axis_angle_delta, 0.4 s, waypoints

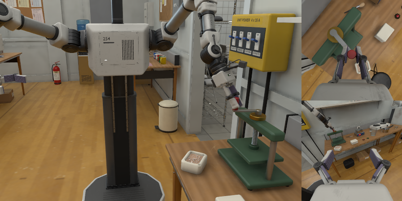R 631 -367 387, 40 92 -7, 91 -40 -9, 96. L 647 414 286, 46 35 -82, 59 -81 -1, 21. Camera 1516 -62 594, -94 16 -30, 16 99 0

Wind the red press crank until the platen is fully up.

right position: 0.0 0.0 0.0; rotation: -0.32 -0.77 0.55 0.1
left position: 9.2 3.6 0.1; rotation: -0.23 -0.41 -0.88 1.2; gripper: 0.0
